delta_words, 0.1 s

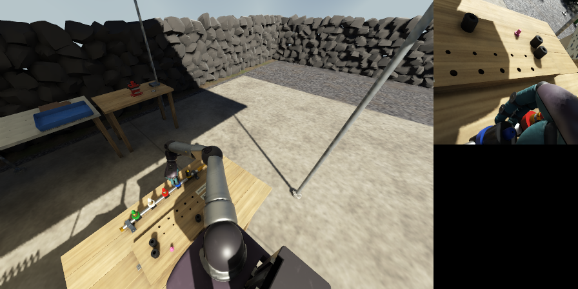R -264 821 542, 2 100 1, 0 1 -100, 24, tips 10 27 124, 26 65 125, 7 67 126, -10 43 56, -22 42 51. Base. Camera 887, 0 68 74, 100 0 0

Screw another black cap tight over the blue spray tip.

R left 1 up 1 cw 34 close 17t510530489i496485495m499483493r500500500l500500500 B500500500
